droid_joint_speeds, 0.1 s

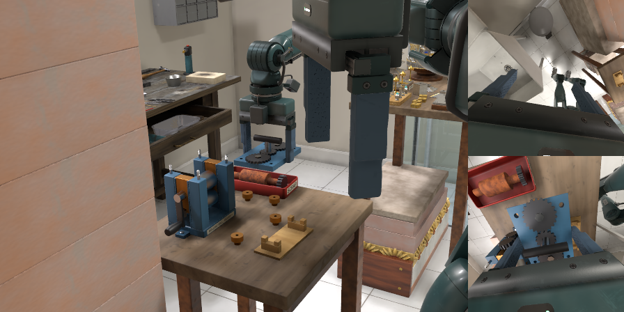R joints 88 74 -98 116 -95 81 -8, 386 -337 151, 0 1 -100, -77 63 0, 94. L joints -27 132 33 84 126 -92 17, 455 381 414, 0 0 -100, 0 -100 0, 110. Torso joints 418. Base. Camera 577 769 561, -10 -93 -35, -99 12 -4

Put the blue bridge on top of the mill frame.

[0.36, -0.55, -0.09, -0.80, 0.29, 0.17, -0.29, 0.24, 0.01, -0.01, 0.00, 0.01, 0.00, 0.00, 0.00, 0.00, 0.001, 0.000, 0.000, 0.00]
